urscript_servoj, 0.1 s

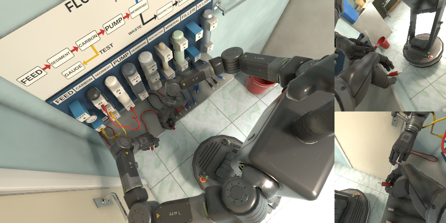R joints 60 12 -82 71 -80 55 157, 391 103 38, -42 11 -90, 24 97 0, 8, tips 15 35 124, 24 57 126, 6 57 126, -10 42 56, -22 42 51. L joints 53 48 -68 76 -75 80 84, 414 253 13, -1 1 -100, 43 90 0, 24, tips 15 -27 124, 24 -66 126, 6 -67 125, -10 -40 65, -22 -39 59. Torso joints 378. Base. Camera 151 279 972, 31 -23 -92, -79 -61 -11
servoj([1.0425, 0.2082, -1.4236, 1.2440, -1.4010, 0.9614, 2.7388]) # right
rq_move(235) # right
set_thumb([0.015, 0.035, 0.124]) # right
set_index([0.024, 0.057, 0.126]) # right
set_middle([0.006, 0.057, 0.126]) # right
set_ring([-0.010, 0.042, 0.056]) # right
set_little([-0.022, 0.042, 0.051]) # right
servoj([0.9189, 0.8323, -1.1927, 1.3339, -1.3032, 1.3903, 1.4610]) # left
rq_move(190) # left
set_thumb([0.015, -0.027, 0.124]) # left
set_index([0.024, -0.066, 0.126]) # left
set_middle([0.006, -0.067, 0.125]) # left
set_ring([-0.010, -0.040, 0.065]) # left
set_little([-0.022, -0.039, 0.059]) # left
set_torso([0.378])
set_base([0.000, 0.000, 0.0000])

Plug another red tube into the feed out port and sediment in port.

servoj([1.0423, 0.2081, -1.4229, 1.2423, -1.4000, 0.9620, 2.7369]) # right
rq_move(255) # right
set_thumb([0.016, 0.045, 0.121]) # right
set_index([0.022, 0.052, 0.124]) # right
set_middle([0.006, 0.052, 0.123]) # right
set_little([-0.021, 0.042, 0.051]) # right
servoj([0.9659, 0.7458, -1.2273, 1.1984, -1.2934, 1.4998, 1.4921]) # left
set_middle([0.006, -0.066, 0.125]) # left
set_ring([-0.009, -0.040, 0.065]) # left
set_little([-0.021, -0.039, 0.059]) # left
set_base([0.000, 0.000, -0.0006])
